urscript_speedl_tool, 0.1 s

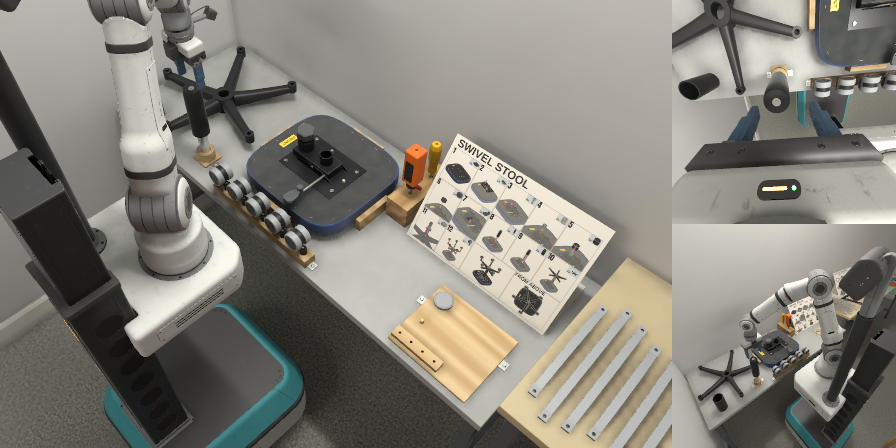R -365 983 1245, 1 100 -1, 70 -1 -71, 72. Base. Camera 1965, 0 79 62, 100 0 0

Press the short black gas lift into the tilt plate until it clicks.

speedl(in_tool([-0.001, -0.009, 0.041, 0.00, 0.00, 0.00]), a=5)
rq_move(89)
set_base([0.000, 0.000, 0.00])
